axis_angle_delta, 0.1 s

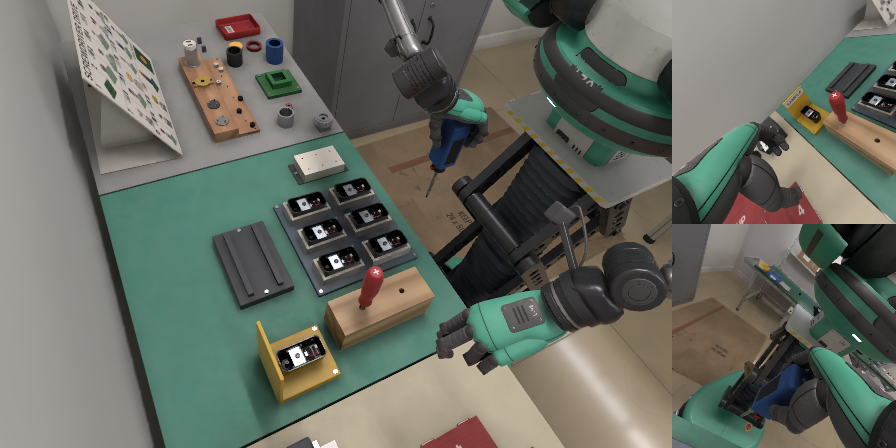R 239 -107 1022, -15 1 -99, -99 1 15, 36, tips 15 20 124, 22 71 126, 4 72 125, -13 69 122, -28 67 109. L 444 237 1011, -1 -3 -100, -97 26 0, 54, tips 15 -12 124, 23 -81 125, 6 -81 126, -10 -40 66, -21 -40 60. Base. Camera 775 337 1584, -35 -49 -80, -89 45 11

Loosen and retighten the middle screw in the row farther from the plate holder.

right position: 4.0 -0.6 1.3; rotation: 0.00 0.09 -1.00 5.5; gripper: 2.1; thumb: 0.3 4.2 -1.7; index: -0.1 -2.4 -0.7; middle: 0.1 -1.3 -0.4; ring: 0.1 -0.6 -0.2; little: 0.0 0.0 0.0
left position: 0.0 0.0 0.0; gripper: 5.4; thumb: 0.0 0.1 0.0; index: 0.0 0.0 0.0; little: 0.0 0.0 0.0
base: 0.0 0.0 0.0
